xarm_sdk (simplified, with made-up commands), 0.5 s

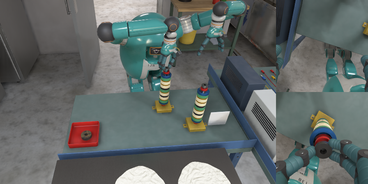R 413 -70 296, -1 0 -100, 30 -95 0, 19, tips 0 -18 145, 12 18 146, -12 18 146. L 380 216 321, 0 0 -100, 2 -100 0, 126, tips 0 75 145, 12 -74 146, -12 -74 146. Base. Camera 1254 -534 913, -73 26 -64, 34 94 -1
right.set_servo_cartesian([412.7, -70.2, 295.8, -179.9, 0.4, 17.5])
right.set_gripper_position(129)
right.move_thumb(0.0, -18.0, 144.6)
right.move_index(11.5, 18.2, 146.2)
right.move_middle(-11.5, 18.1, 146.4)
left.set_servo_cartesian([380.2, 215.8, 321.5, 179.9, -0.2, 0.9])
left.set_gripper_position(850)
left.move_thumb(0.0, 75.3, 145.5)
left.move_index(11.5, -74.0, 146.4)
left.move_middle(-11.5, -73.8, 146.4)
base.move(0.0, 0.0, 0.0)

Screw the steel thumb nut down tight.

right.set_servo_cartesian([414.9, -70.6, 295.9, -180.2, 0.1, -49.3])
right.set_gripper_position(31)
right.move_thumb(0.0, 5.4, 133.0)
right.move_index(11.5, -1.9, 138.4)
right.move_middle(-11.5, -3.0, 138.0)
left.set_servo_cartesian([380.3, 215.8, 322.6, 179.8, -0.3, 1.0])
left.move_thumb(0.0, 75.2, 145.3)
left.move_index(11.5, -74.0, 146.7)
left.move_middle(-11.5, -73.8, 146.7)
base.move(0.1, 0.0, 0.0)
